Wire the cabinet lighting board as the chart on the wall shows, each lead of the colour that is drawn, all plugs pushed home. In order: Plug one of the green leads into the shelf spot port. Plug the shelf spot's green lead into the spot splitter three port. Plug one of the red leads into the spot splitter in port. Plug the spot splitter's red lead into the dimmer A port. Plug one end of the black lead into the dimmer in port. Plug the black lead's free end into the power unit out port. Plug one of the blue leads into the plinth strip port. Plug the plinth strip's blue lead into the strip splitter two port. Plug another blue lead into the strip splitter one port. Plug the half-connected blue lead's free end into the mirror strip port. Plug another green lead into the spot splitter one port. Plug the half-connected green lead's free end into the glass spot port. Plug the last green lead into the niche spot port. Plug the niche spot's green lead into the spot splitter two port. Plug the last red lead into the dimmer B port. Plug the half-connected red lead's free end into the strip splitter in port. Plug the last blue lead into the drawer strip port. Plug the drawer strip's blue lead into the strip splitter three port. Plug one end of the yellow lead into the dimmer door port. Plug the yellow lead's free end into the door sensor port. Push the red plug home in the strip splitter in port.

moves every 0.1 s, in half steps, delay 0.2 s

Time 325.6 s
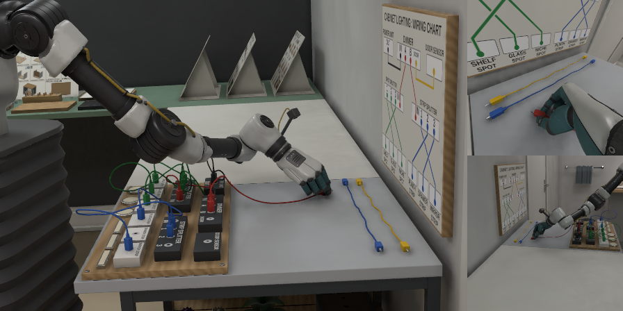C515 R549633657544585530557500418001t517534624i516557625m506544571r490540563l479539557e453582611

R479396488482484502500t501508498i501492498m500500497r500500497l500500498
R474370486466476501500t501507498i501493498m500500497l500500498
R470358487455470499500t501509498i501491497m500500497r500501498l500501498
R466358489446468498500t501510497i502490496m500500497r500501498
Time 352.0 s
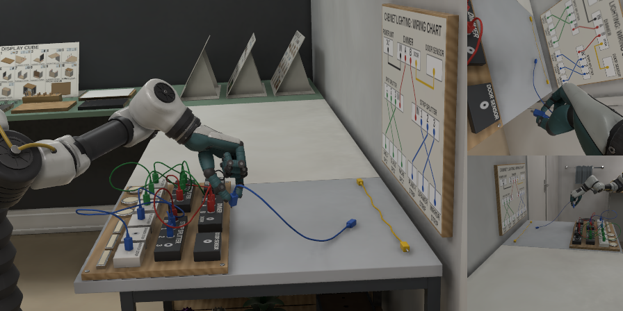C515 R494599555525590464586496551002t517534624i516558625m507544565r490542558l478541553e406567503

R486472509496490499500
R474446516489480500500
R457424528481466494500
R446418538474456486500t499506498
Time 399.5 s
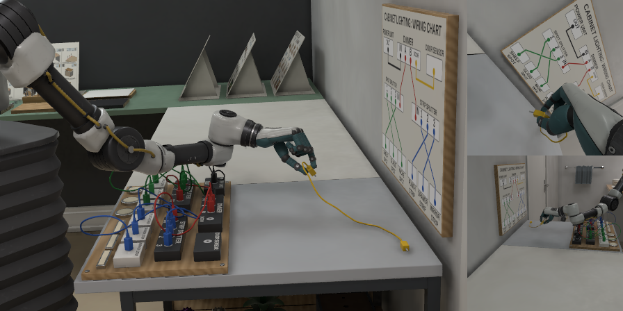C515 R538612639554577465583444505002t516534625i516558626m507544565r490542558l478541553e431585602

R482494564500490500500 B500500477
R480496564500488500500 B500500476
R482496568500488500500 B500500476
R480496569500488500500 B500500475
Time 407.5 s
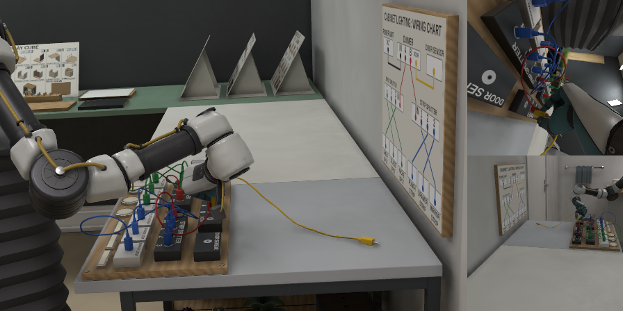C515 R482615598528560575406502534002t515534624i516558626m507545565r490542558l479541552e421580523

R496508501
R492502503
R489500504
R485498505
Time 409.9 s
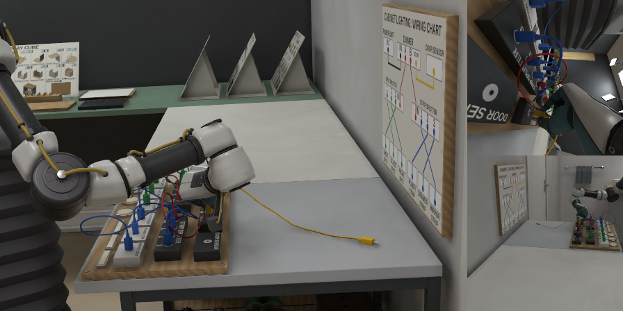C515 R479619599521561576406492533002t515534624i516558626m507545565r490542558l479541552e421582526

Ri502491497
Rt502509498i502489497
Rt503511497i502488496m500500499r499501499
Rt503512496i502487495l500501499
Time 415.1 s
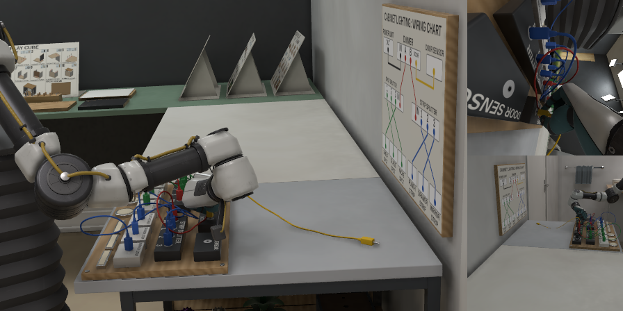C515 R480623599521561577406491533000t510539622i516560626m506545563r489543556l478541551e422584530

R503510501
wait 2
R503508501
R503506501
R502508499
hold
R500510500
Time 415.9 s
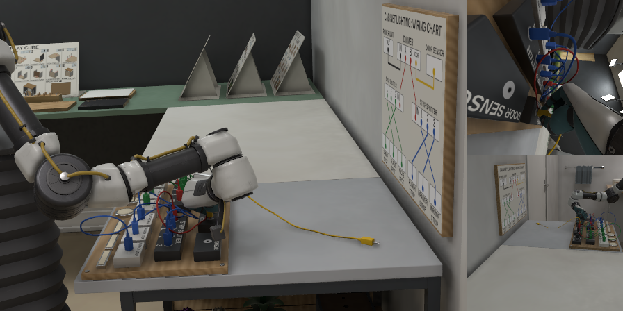C515 R480623599521561577406491533000t510539622i516560626m506545563r489543556l478541551e421584530

R501512502
hold
R503512503
R505506502
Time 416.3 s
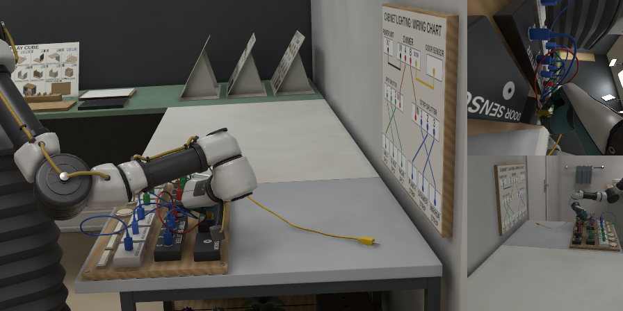C515 R480623599521561577406491533000t510539622i516560626m506545563r489543556l478541551e421584529

hold
hold
R503506501
hold
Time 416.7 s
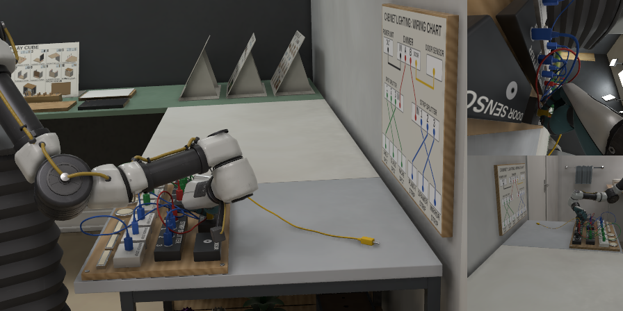C515 R480624599521561576406491533000t511539623i516560626m506545563r489543556l478541551e421584530

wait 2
R501500502t507524490i506471487
R498496501t506511496i503484493m500500503r500500503l500499501
Rt504495501i500500499m500497507r500499504l501498506
Rt504490502i500506500m500499506r501498505l501498505
Rt503490502i499506500r500499504
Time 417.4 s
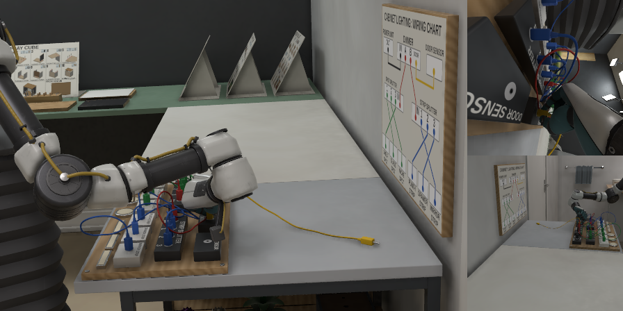C515 R480624599521561576406491533000t512537623i516560626m506545565r490542558l478541552e421584529

Rt501493501i499505500m500500502r500500502l500500502
R497494503t500498500m500500502r500500502
R496490499i500501500m500500502r500500502l500500502
R492472484i500499500m500500502r500500502
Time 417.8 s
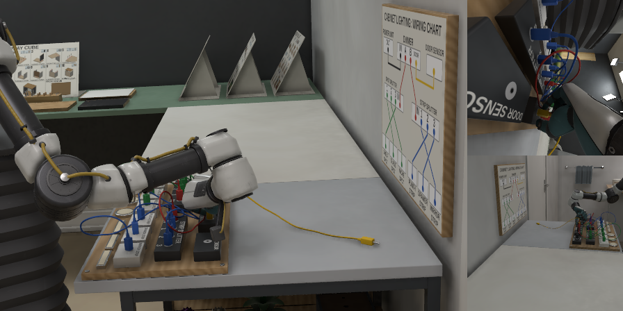C515 R480624599522561576406492533012t515528625i515566625m506543570r490541563l478539557e421584529

R490450467498502501500m500500502r500500502l501500502
R493420469492508501500m500500502
R500400481487518505500r500499501
R509392495481524507500
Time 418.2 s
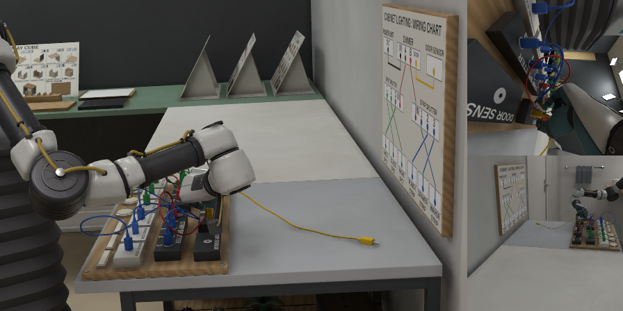C515 R479618595522562575407492535012t515528625i515566625m506543573r490541565l479539559e420581524

R519394500478526510500
R529400503476526509500
R537404504476530509500
R553410500474538505500
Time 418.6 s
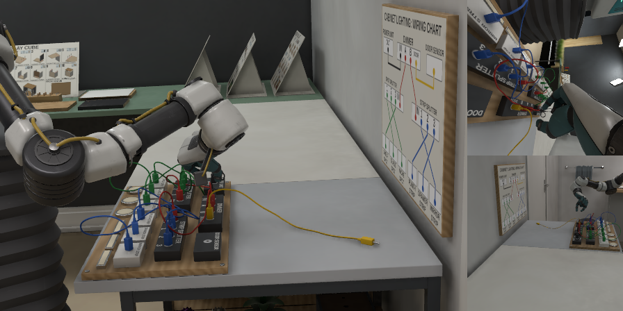C515 R482599593530573562413493549012t515528625i515566625m507543574r490540566l479539560e423570512

R573414497475546500500
R589432494480554497500
R599450492485560493500
R600470490488564489500
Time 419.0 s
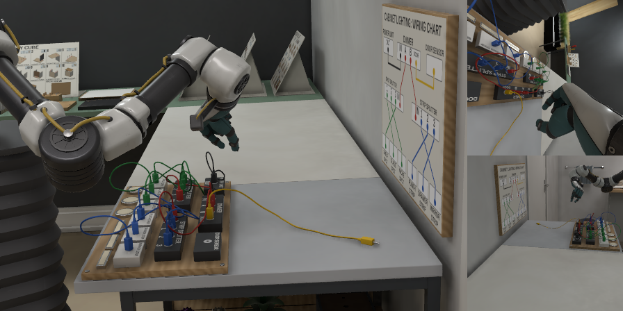C515 R494583592541582540429501570012t515528625i515566625m507543574r490540566l479539560e430565514

R597484491492562488500
R592496491495560487500
R590504489499558485500
R590512489499558485500
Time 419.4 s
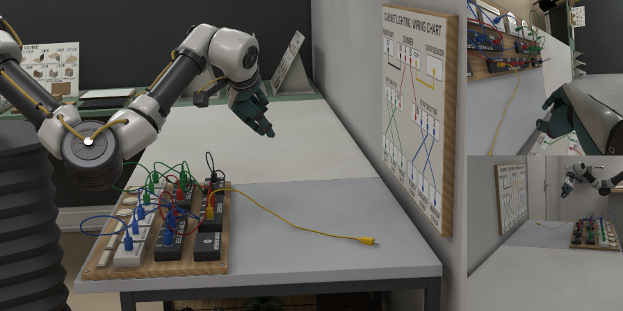C515 R514577589556581514462510592012t515528625i515566625m507543574r490540566l479539560e436569526

R587524488500558487500
R586542491502558487500
R581564490502556487500
R569592492501552485500
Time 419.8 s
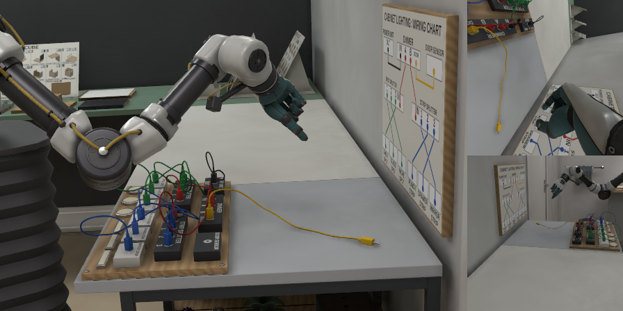C515 R529579586563577495495511599012t515528625i515566625m507543574r490540566l479539560e437575540

R557614493501548485500
R540624494503538484500
R528620496505530483500
R518606498505520483500
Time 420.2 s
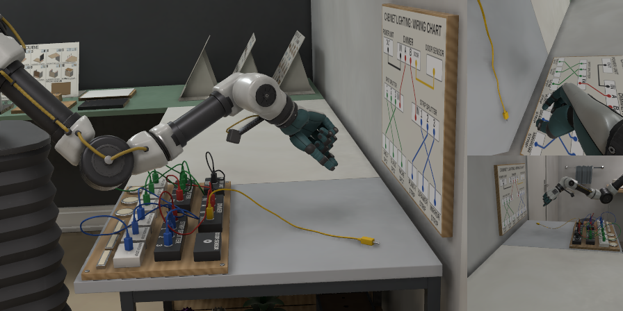C515 R545598583563572472534507594012t515528625i515566625m507543574r490540566l479539560e435581554

R512592498504514486500
R506572498
R502560499
R498534501
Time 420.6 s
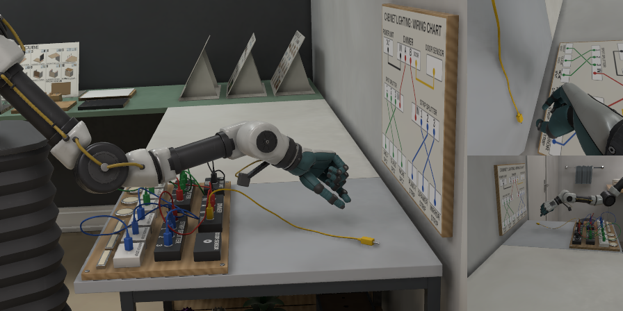C515 R550617582565568466546500589012t515528625i515566625m507543574r490540566l479539560e431584561

hold
hold
hold
hold
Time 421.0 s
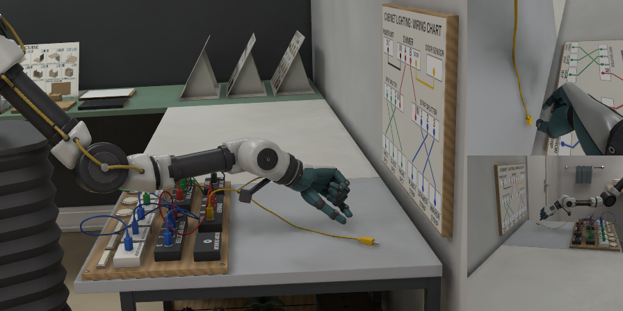C515 R550623582566567466546500589012t515528625i515566625m507543574r490540566l479539560e430585562

R498498501
R502500499
R516508492500504500500
R532520482499506498500
R543530476501506497500
R542536475501506497500
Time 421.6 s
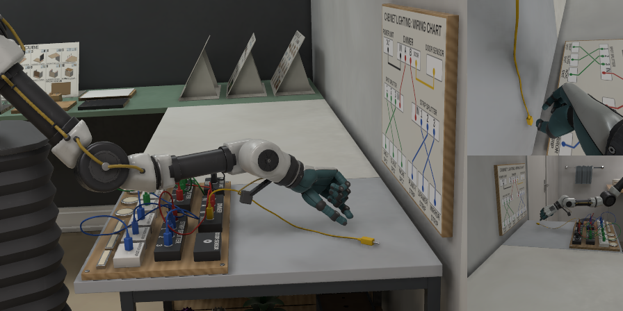C515 R551624581565567465547500588012t515528625i515566625m507543574r490540566l479539560e432584563

R529536481
R516532490500502500500
R503520497
Rt500505500i501495500
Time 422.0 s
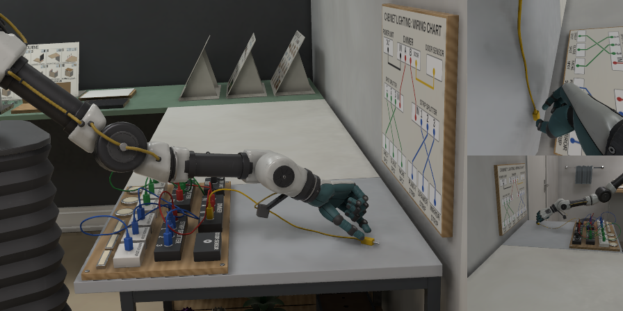C515 R559631577565567463550499586012t515528625i515566625m507543574r490540566l479539560e441575568

hold
Rt501506500i501494500
Rt501506500i501493500
Ri501493500
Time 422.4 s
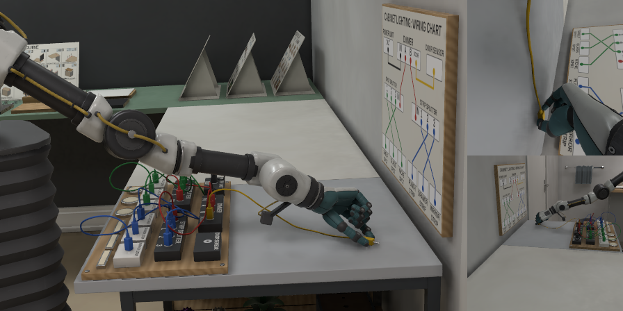C515 R560634576565567463550499586008t514531625i515564626m507543574r490540566l479539560e444571570

Rt500505500i501492500
Rt501503499i501494498
Rt501509497i502489496m500500499r500500499l500500499
Rt502515495i503485494m500500497r500500497l500500497
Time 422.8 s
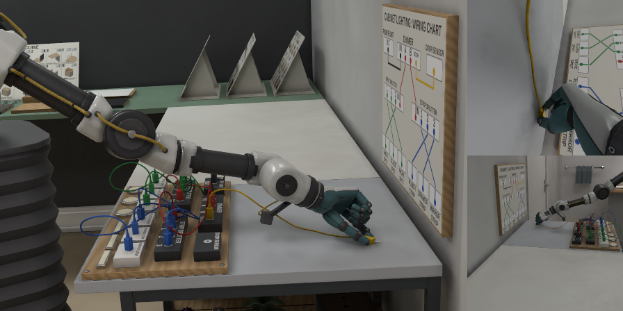C515 R560634576565567463550499587002t515535625i515560627m506543574r490540566l479539560e444571570

Rt502516494i503484493
R494498500i503483494m500500497r500500497l501500497
R490486501m500500497r500500497
R487470505i503482494m500500497l501501498
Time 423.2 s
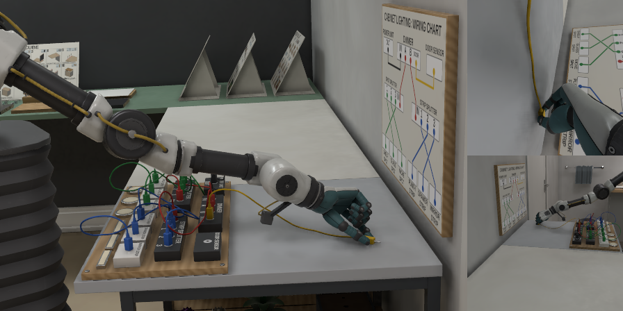C515 R560634576565566463550499587000t515536624i516559626m507544571r490540563l479539557e444571570

R483444506503502503500t501513496i502485495m500500497r500500497l500500498
R481422507508504506500t501509498i501490497m500500497l500500498
R478398504517508511500t501507498i501491497m500500497r500501498l500500498
R477382502525510517500t501510497i501490497m500500497l500501498
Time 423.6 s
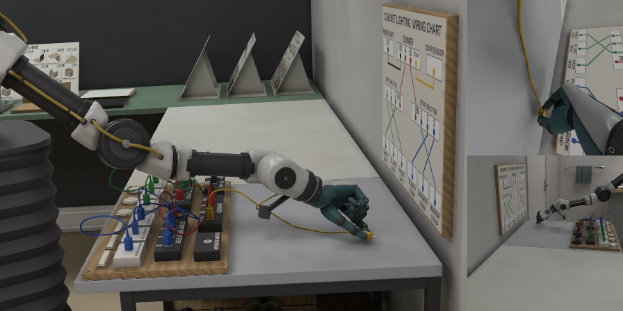C515 R559630577564568463551499586000t515536624i516558626m507544568r490540560l479540555e440576567

R475366496535510521500t502512496i502489496m500501498r500501498
R474362492543506525500t502513496i502487496m500501498r500501498l500501499
R468368488545500526500t502514495i503486495l500501499
R460382489545496526500t502516495i503484495r499501499
